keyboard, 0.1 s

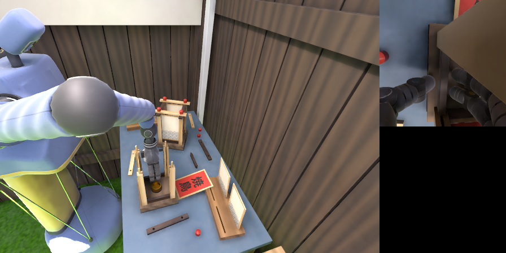R -147 787 632, 5 99 -14, 30 -15 -94, 22, tips 0 -23 176, 15 22 179, -15 22 178. Base. Camera 1626, 3 60 80, 100 -5 0

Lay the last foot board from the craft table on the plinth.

> r10 w1 thumb 0 -1 0 middle 0 2 0
